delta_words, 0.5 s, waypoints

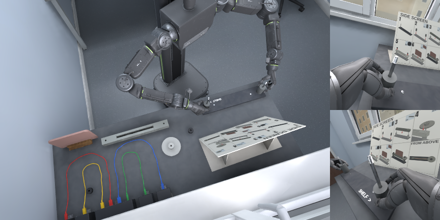R 180 1081 464, 63 61 48, 60 1 -80, 24, tips 14 13 105, 13 61 105, 5 38 53, -9 36 47, -18 35 42. L 520 1082 568, -65 61 -46, -58 0 82, 23, tips 13 -14 104, 13 -63 106, 5 -38 53, -9 -36 47, -18 -36 43. Base. Camera 1135, -6 92 38, 100 6 0

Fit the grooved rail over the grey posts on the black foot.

R right 0 open 12t499493500i500512500m500499509r500498505l501498507 L right 0 open 13t499508500i500490500m500501509r500503506l501503505
